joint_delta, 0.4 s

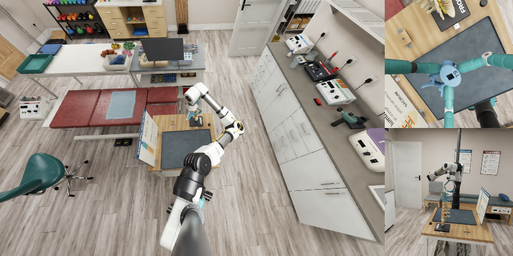R joints -50 55 77 111 -111 112 18, 212 -628 1134, 6 -12 -99, -81 58 -11, 27, tips 0 -19 167, 17 10 167, -17 10 167. Torso joints 523. Base. Head -69 61. Camera -7 -73 2029, 17 -44 -88, -94 -35 0

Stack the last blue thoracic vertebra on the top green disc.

R447594629330511546390485t500506497i491495496m508496496 B500500500
